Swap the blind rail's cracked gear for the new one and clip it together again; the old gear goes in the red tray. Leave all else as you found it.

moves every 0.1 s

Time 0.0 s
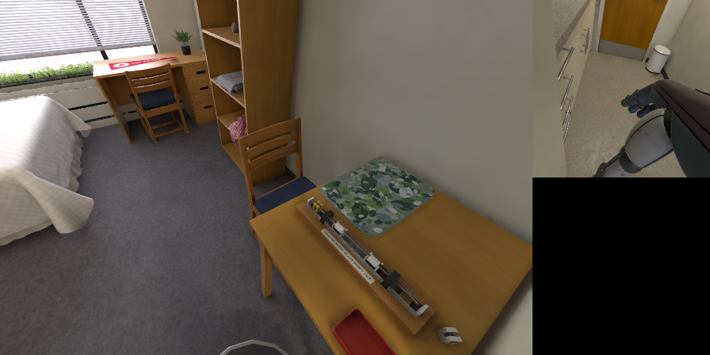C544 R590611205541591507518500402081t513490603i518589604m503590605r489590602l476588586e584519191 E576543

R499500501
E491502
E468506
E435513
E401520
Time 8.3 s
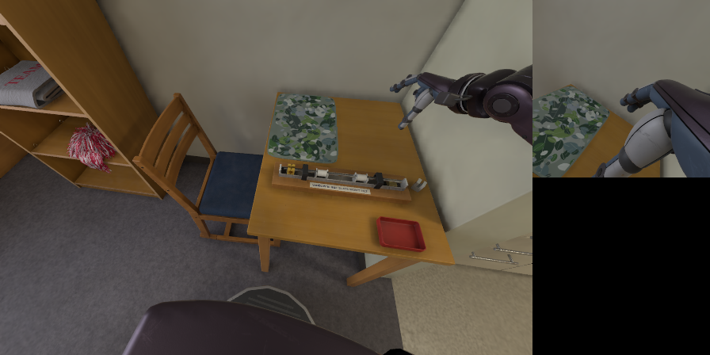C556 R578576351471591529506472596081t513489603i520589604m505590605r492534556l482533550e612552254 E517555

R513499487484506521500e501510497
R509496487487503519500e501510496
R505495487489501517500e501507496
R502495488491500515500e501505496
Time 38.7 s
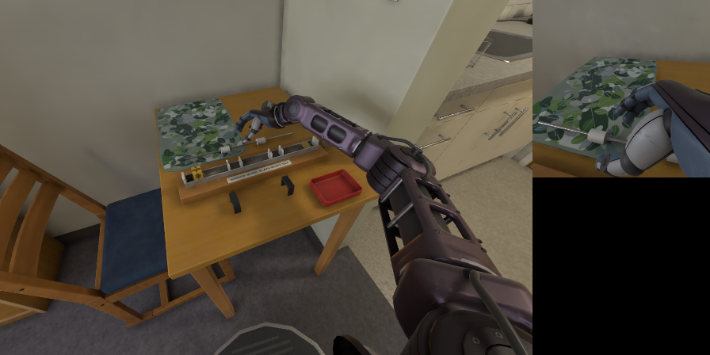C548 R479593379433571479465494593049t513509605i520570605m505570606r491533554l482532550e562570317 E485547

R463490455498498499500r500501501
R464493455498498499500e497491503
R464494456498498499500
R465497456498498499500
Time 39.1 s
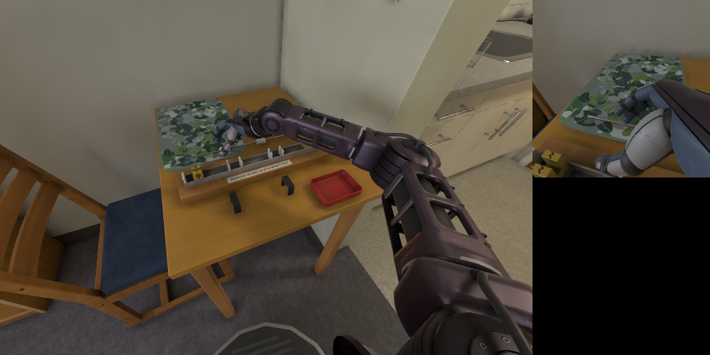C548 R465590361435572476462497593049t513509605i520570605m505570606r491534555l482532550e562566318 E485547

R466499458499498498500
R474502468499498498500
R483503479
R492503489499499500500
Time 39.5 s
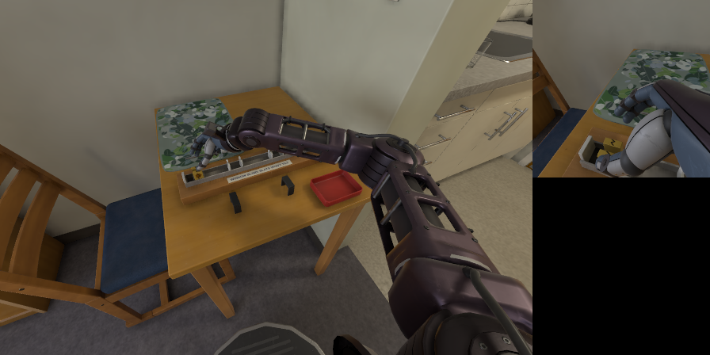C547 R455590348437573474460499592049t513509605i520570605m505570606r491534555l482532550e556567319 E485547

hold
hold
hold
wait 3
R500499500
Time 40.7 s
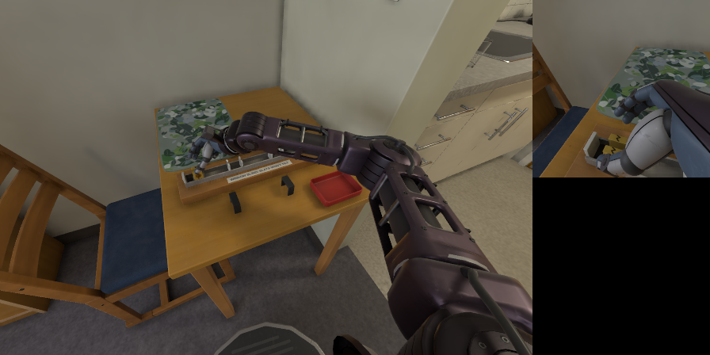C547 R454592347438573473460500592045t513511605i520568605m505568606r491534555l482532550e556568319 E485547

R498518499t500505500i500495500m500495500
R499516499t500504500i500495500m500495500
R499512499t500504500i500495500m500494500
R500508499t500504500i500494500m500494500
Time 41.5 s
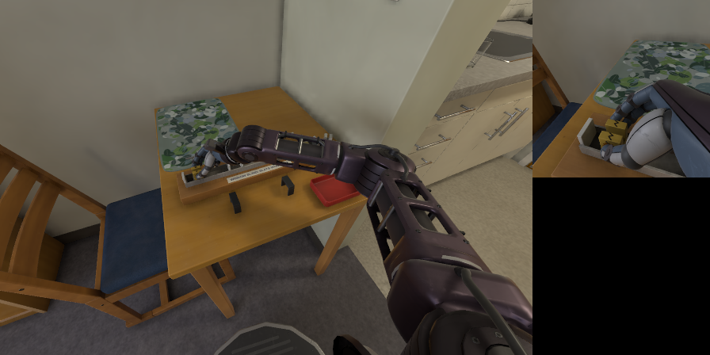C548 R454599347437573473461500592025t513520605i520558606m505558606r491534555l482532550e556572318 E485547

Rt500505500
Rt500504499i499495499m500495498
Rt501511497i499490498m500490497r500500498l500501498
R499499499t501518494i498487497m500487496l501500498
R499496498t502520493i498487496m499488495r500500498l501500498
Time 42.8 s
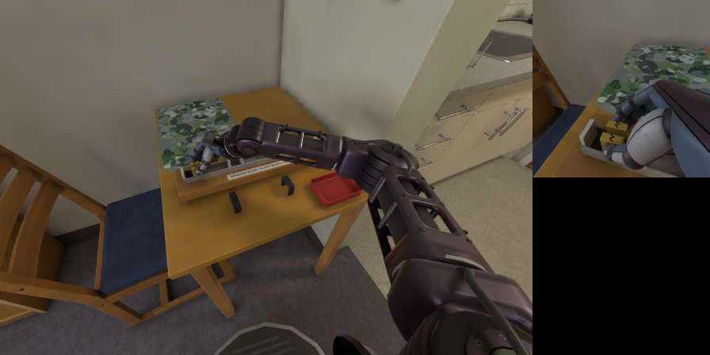C548 R454594347438573473461500592022t511522604i519556605m505556605r492534549l482534545e556570318 E485547

hold
hold
R499497498
Rt504521493r500501499l500501499
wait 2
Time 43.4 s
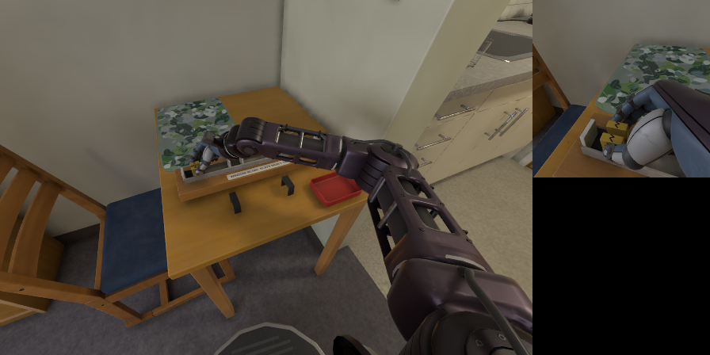C548 R454594346438573473461500592022t511522604i519556605m505556605r492535547l482535543e556570318 E485547

R499501499499500501500
R499505499499500502500e502502499
R500507499499500502500
R500506499499500502500
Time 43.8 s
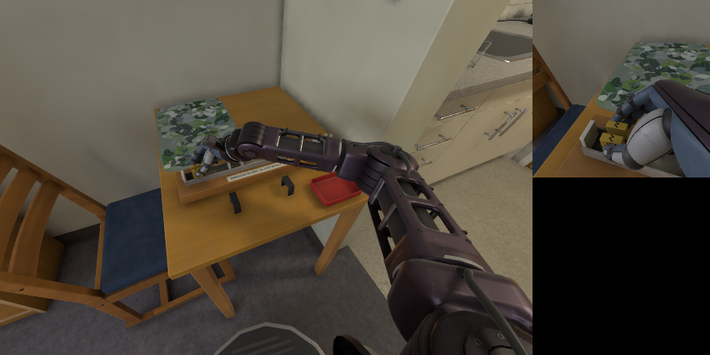C548 R454597346436572472461500592022t511522604i519556605m505556605r492535547l482535543e556571318 E485547

R500504499499500502500
R500502499500500502500
R501501499
R500500499500500501500
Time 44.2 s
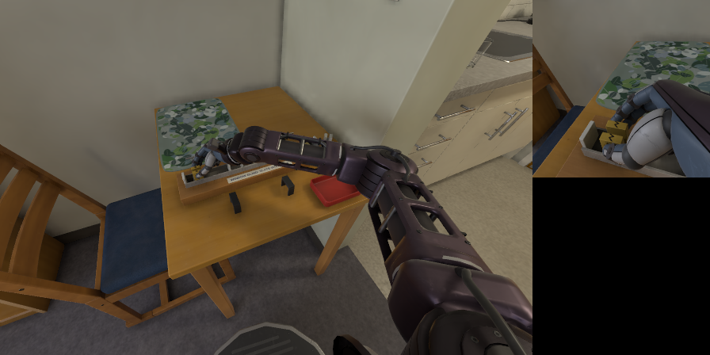C548 R454598347434570472461500592021t512522604i519556605m505556605r492535547l482535543e557573318 E485547

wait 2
R499501498t504516496i500492498m500492498
Rt501505499i500497499m500497499
R500501499498500503500t500499500i500501500m500501500
R500502499497500506500t499497500i499503500m500503500
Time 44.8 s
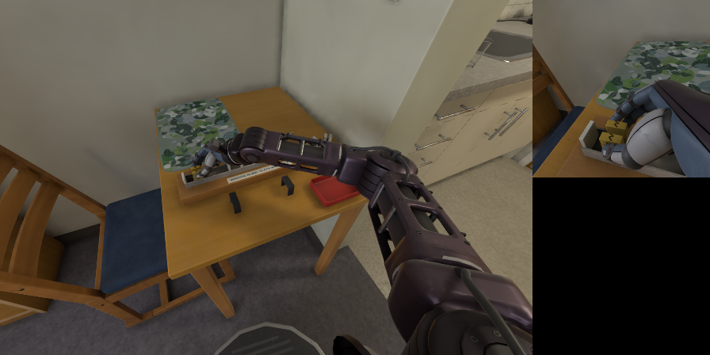C548 R454599347433568471460500592024t512521605i520557605m505557605r492535547l482535543e557573317 E485547

R501502499496500509500t500495500i499505500m500505500
R501502500496500510500t500494500i500506500m500506500r500500501l500499503
R501502500497500509500t501496500i500504500m500504500r500499505
R500501500498500506500t501499500i501502500m500501500r500500504l501498505
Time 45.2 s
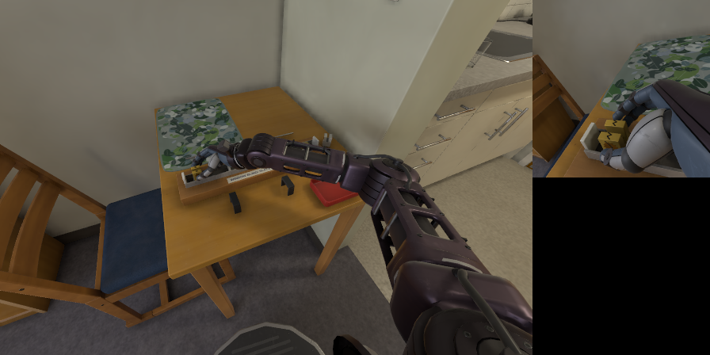C548 R454599347425558468460500592035t512515604i519563606m505563606r492535549l481534545e559577316 E485547

Rr500499503l500500503
Rr500500502l500500502
Rl500500501
Rr500500502l500500501
Rl500500501
Rt500505500i500494500m500495500r500499503l501499502
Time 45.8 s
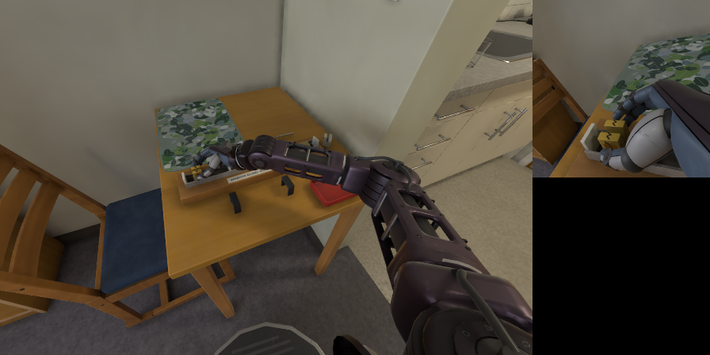C547 R454599347424556467460500592035t513516604i520563605m505563605r492535554l481534548e559578316 E485547

R500500498500499501500
Rt500505500i500494500m500495500
Rt500504500i500494500m500494500
Rt500504500i500499500m500499500
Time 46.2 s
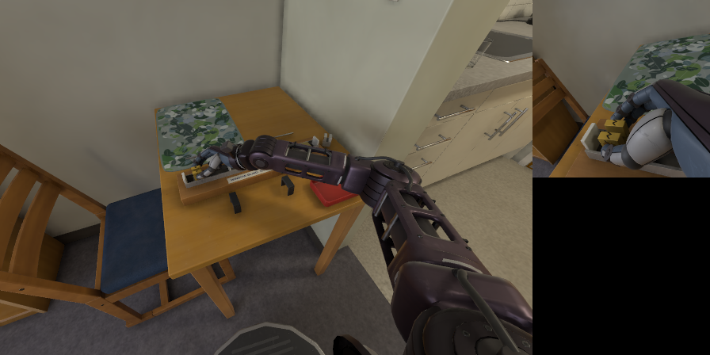C547 R454599347424556467460499591025t513520605i520558606m505558606r492534556l482533550e560578315 E485547

Rt500505499i499496499m500497499r500500499
R499501499498500502500t501516495i499492497m500493496r500500498l500500498
R500501499497500506500t502525491i498487496m500488495r500500497
R502500500496500509500t503526490i498487496m500488495
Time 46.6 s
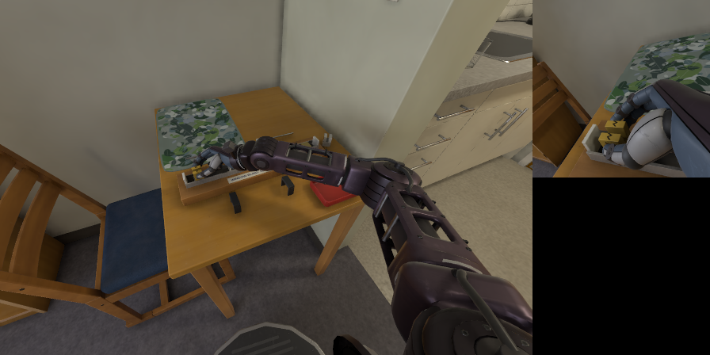C547 R454599347422552466459499591021t511522604i520556605m505556605r492534553l482533548e560578315 E485547

R503499501495500511500t504526490i498486496m500487495r500500498l501500498
R503500501494500511500m499487495r500500498
R503500501493500512500r500500498l501500498
R502501501494501510500r500500498l500500498e505505496
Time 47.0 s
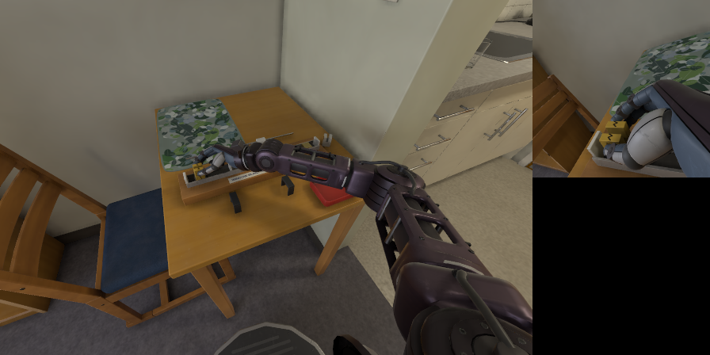C547 R455596348417542463459499591021t511522604i519556606m505556605r492533551l483533546e562580315 E485547

R501503500495501507500
R500504499496500505500t506526490r500500498l500500498
hold
hold
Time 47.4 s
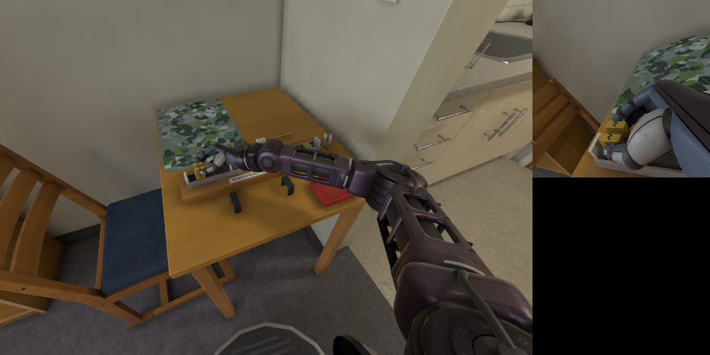C547 R456596348416540464460499591021t512522604i519556606m504556605r492533549l483533544e563579315 E485547

Rr499501498l500501499
hold
hold
R498499498497500502500
R498494498499500499500
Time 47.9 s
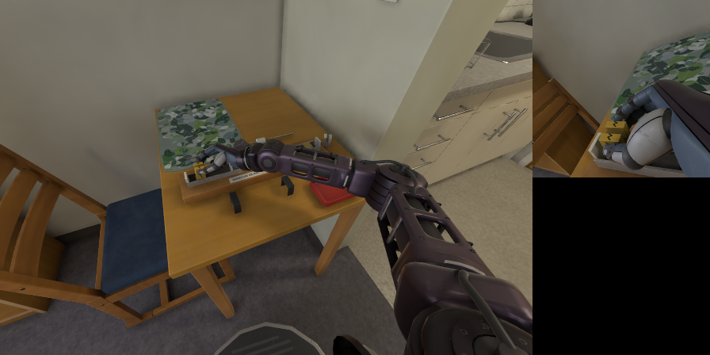C547 R456596348416541464460499592021t512522604i519556606m504556605r491534548l482534543e563579315 E485547

R497485498500500496500
R500478497502500495500t505524492i499487496m500489496r500501499l500501499
R515479496502502497500t506526490i499486495m500487495
R532491496501503498500t502519494i499490497m500492497e529490491
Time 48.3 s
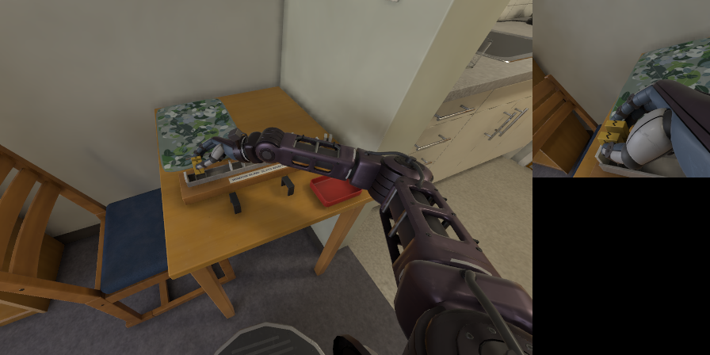C547 R458590347419547465461500592021t514522604i520556606m505555605r492535547l482534543e565574315 E485547

R546496496500505499500r500501500l500501500e541492483
R552498495500506499500t501520493i499489497m500492497e546491477
R555500494500507499500t501523492i499488496m500490496r500501500e547491472
R554500495500507499500t502525491i499486496m500489496
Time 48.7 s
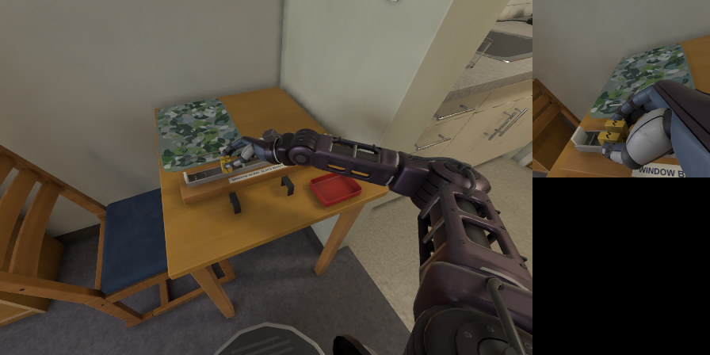C547 R478589346417548473469500595021t514522604i520556606m505556605r492536547l482535543e582571306 E485547

R555502495500506499500t502526490i498486495m500488495
R554502495500506499500
R555503495500506499500
R554503495501506499500
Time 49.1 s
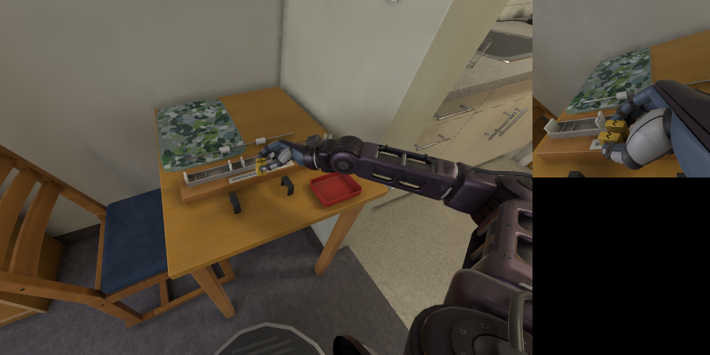C547 R500590345415549480478501598021t513522604i519556605m506556605r492536547l482535543e598566293 E485547

R554504495501507499500
R554504495500507499500t501519494i499490497m499492497
R553505495500506499500
R554506495500506499500
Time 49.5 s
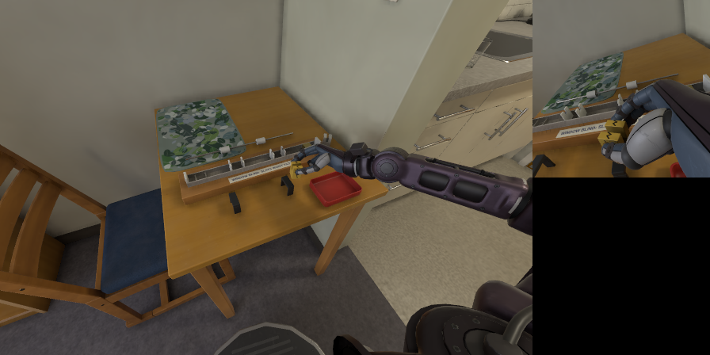C547 R523592344414551489487500599021t513522604i520556605m505556605r492536547l482535543e608559277 E485547

R552508496500507499500
R547509496500507499500
R535511497500506499500
R522510498501504499500
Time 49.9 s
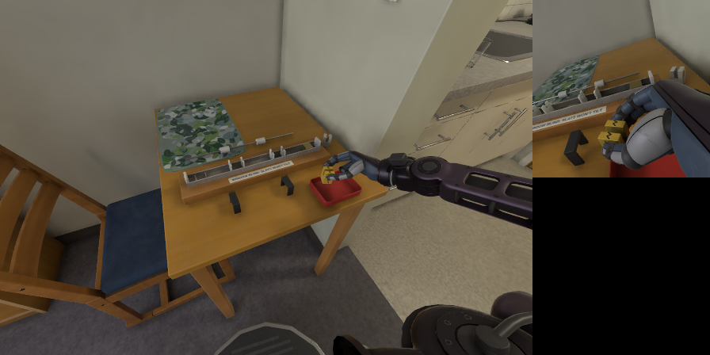C547 R542596343414552497497500600022t513522604i520556605m505556605r492536547l482535543e612552266 E485547

R509506499500502499500
hold
hold
hold
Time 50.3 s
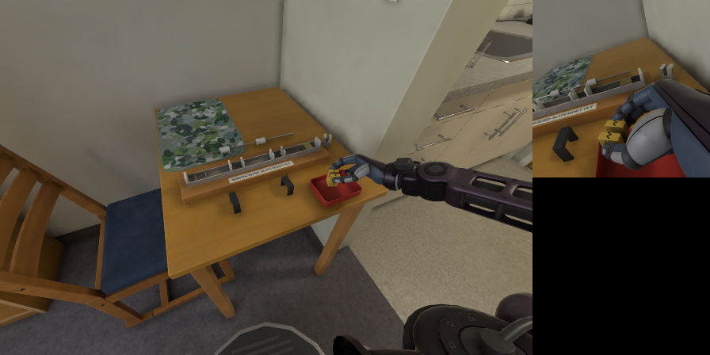C547 R545598342415552499499500600022t513522604i520556605m505556605r492536547l482535543e613552265 E485547

hold
hold
R498500501
hold
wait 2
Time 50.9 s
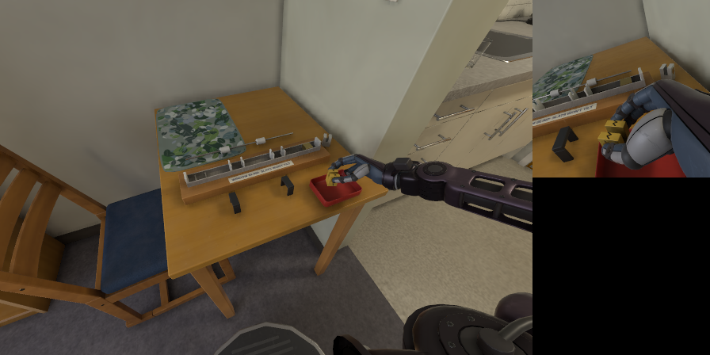C547 R545598343415552499499500600022t513522604i520556605m505556605r492536547l482535543e613552265 E485547

R499507500501500499500
R500514500502499498500
R500517501502499497500
R499516501502499497500
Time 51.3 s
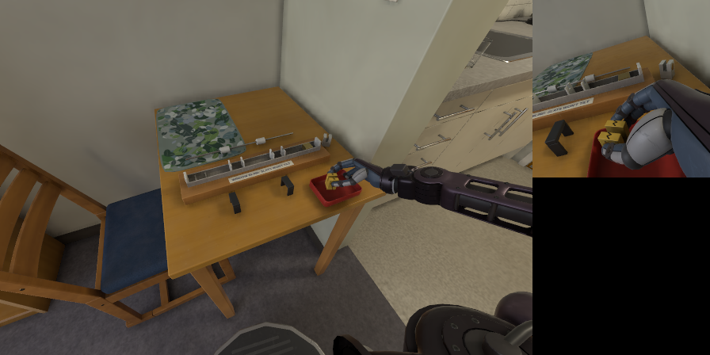C547 R545602343416554499498498600022t513522604i520556605m505556605r492536547l482535543e612554267 E485547

R499513500
R499508500
hold
hold
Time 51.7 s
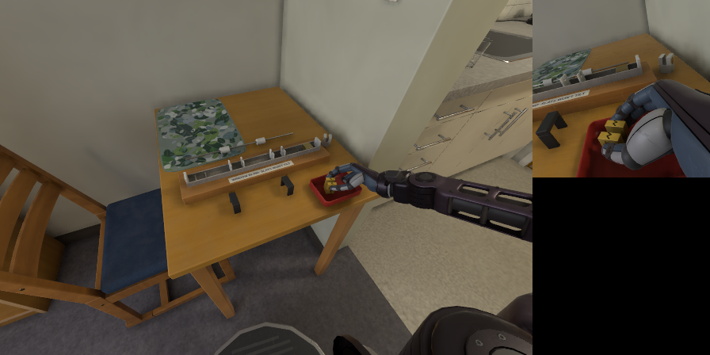C547 R545606343417556499498498600022t513522604i520556605m505556605r492536547l482535543e612556267 E485547

hold
hold
R499500500
Rt500510498i500495499m500496499
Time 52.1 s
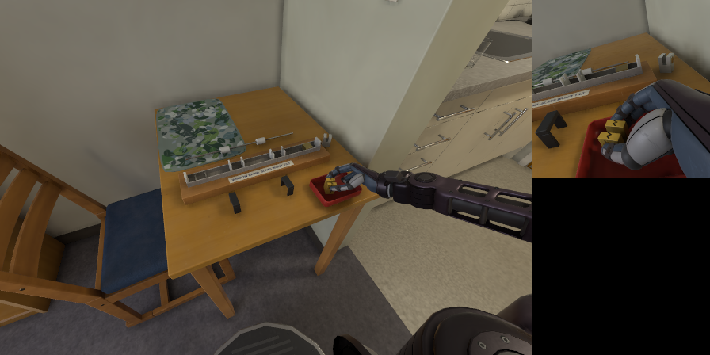C547 R545607343417556499498498600022t513522604i520556605m505556605r492536547l482535543e612556267 E485547

Rt500499500i500499500m500499500
Rt500498500i500502500m500502500
Rt500497500i500504500m500504500
R500497499t500491500i500511500m500511500r500500501l500500501
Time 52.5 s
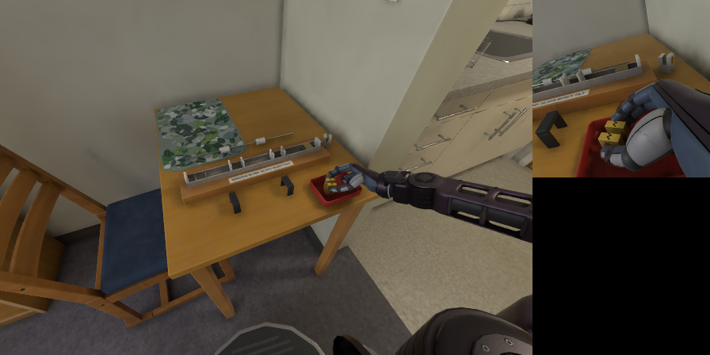C547 R545607343417556499498498600028t513519605i520559606m505559606r492536547l482535543e612556267 E485547

R500494499t500488500i500513500m500513500r500497503l500498504
R499488500t500491500i500509500m500509500r500498505l500499503
R498481500t500496500r500499503l501498504
R499478501498503500500r500500502l500500502e501496492
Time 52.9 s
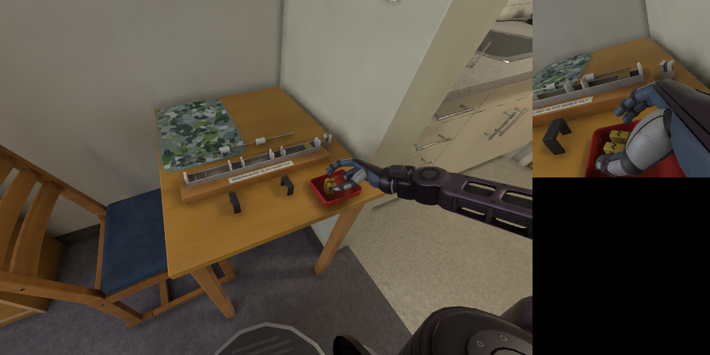C547 R545601343417556500498498600049t513509605i520570606m505570606r492534551l482533547e612555266 E485547

R501480504497508499500r500500502e502495493
R501484508497512498500l500500501
R500488511496513498500r500500502l500500501
R499491512496512499500r500500502l500500501
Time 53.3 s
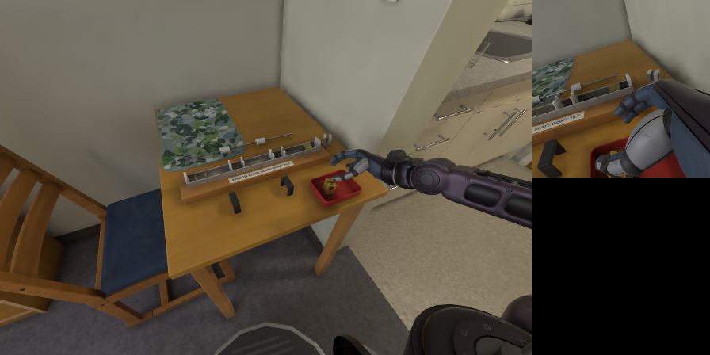C547 R546595347419558509513502599049t513509605i520570606m505570606r492534554l482534548e613553265 E485547

R500492514496513499500l500500501
R502493517496516498500r500500502l501499502
R502494520495519498500r500500501
R502494522495520498500
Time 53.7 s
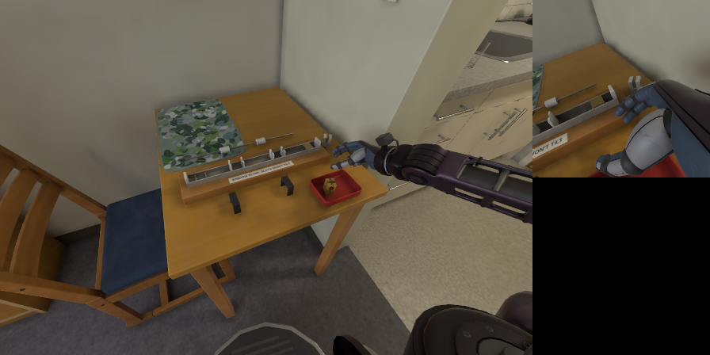C547 R547593354424561523535508593049t513509605i520570606m505570606r492534555l482533550e612554268 E485547

R502495523495520497500
R502495523495520497500
R502496522495520497500
R502497522495519498500
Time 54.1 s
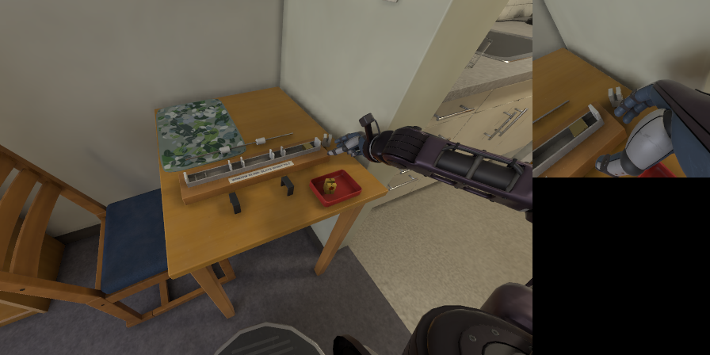C547 R548591364435566538559513580049t513509605i520570606m505570606r492534555l482533550e608556277 E485547

R501498522494519498500
R501499522494519497500
R501500522494519497500
R501500522495519497500
